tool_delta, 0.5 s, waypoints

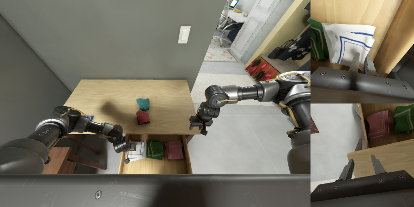R 258 621 283, 0 100 0, -100 0 0, 50. L -179 816 207, 6 99 14, -100 6 0, 17. Base. Head 0 52. Camera 1504, 0 79 61, 100 0 0

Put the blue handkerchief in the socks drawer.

R500500500 L500500493496500501503 B500500500
